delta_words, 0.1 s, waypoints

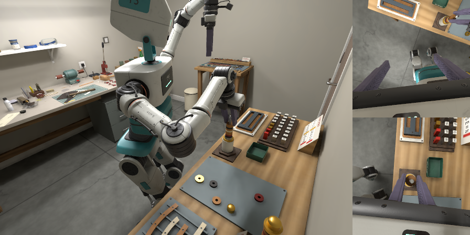R 227 429 705, 26 93 28, 73 0 -69, 30. L 165 164 980, 0 100 0, -22 0 -98, 128. Base. Camera 604, -3 49 87, 100 5 0

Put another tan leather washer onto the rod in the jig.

R up 1 open 11 L down 1 B500500500
